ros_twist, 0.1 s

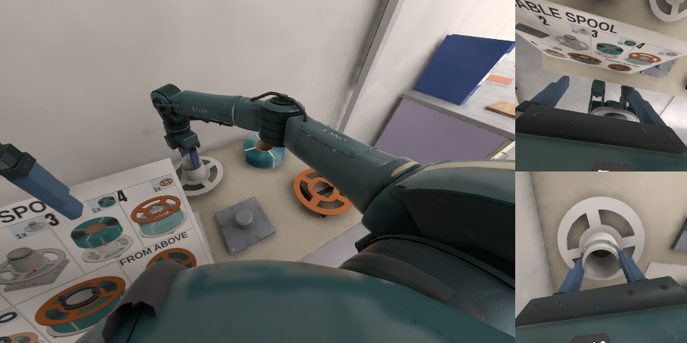R 593 -33 92, 0 1 -100, -94 -35 0, 61. L 300 170 313, 0 0 -100, 0 -100 0, 110. Base. Camera 101 -37 489, 62 -32 -72, -46 -89 0

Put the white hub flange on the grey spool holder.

right_twist: {linear: {x: -0.019, y: -0.081, z: 0.151}, angular: {x: 0.02, y: 0.04, z: -0.09}}
right_gripper: {position: 0.050}
left_twist: {linear: {x: 0.000, y: 0.000, z: 0.000}, angular: {x: 0.00, y: 0.00, z: 0.00}}
left_gripper: {position: 0.110}
cmd_vel: {linear: {x: 0.000, y: 0.000}, angular: {z: 0.00}}
